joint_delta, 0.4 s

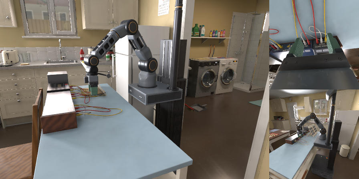R joints -13 28 104 0 48 15, 504 101 164, 1 0 -100, 3 100 0, 71. Torso joints 527. Base. Camera 704 1126 472, -41 -87 -28, -90 43 1

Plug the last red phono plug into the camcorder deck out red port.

R498487510501506501509 B500500500
